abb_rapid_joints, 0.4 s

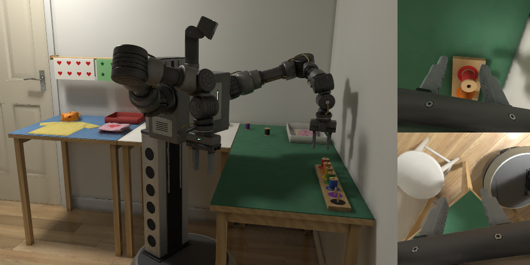R joints 130 49 -122 136 -72 18 82, 389 -324 908, 0 0 -100, -100 0 0, 51. L joints 116 47 -123 106 -72 14 77, 506 368 856, 0 -1 -100, 93 36 0, 50. Torso joints 604. Base. Camera 1135 -1224 1332, -63 74 -25, 76 65 1
T_ROB_R: MoveAbsJ [130.4,49.4,-122.4,135.5,-72.2,17.5,81.6], vmax, fine, tool0;
T_ROB_R: g_MoveTo 50.5;
T_ROB_L: MoveAbsJ [116.4,46.6,-122.7,105.6,-72.5,13.8,77.1], vmax, fine, tool0;
T_ROB_L: g_MoveTo 49.6;
Set_torso [604.3];
Set_base [0.0,0.0,0.0];

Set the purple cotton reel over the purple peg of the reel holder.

T_ROB_R: MoveAbsJ [130.5,49.4,-122.3,135.5,-72.3,17.7,81.6], vmax, fine, tool0;
T_ROB_L: MoveAbsJ [118.4,51.1,-125.4,107.9,-72.6,12.9,74.5], vmax, fine, tool0;
Set_torso [603.1];
